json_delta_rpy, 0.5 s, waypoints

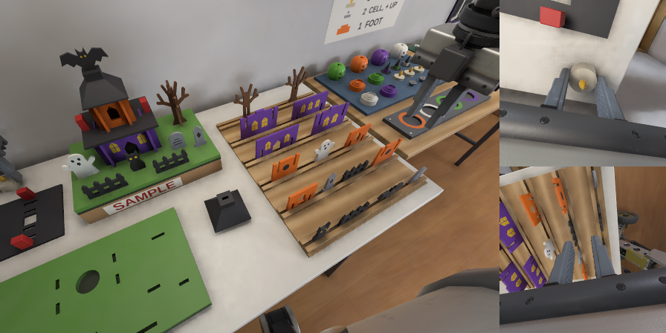R 330 -398 197, 0 0 -100, -98 -21 0, 24. L 569 417 23, 0 0 -100, -21 98 0, 35. Base. Head -17 50. Camera 114 -22 438, 61 -19 -77, -29 -96 0

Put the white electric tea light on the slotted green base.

{"left": {"position": {"x": -22.0, "y": -16.4, "z": 43.1}, "grip": 0.29}, "base": {"forward": -0.2, "left": 0.0, "turn_left": 0.0}}
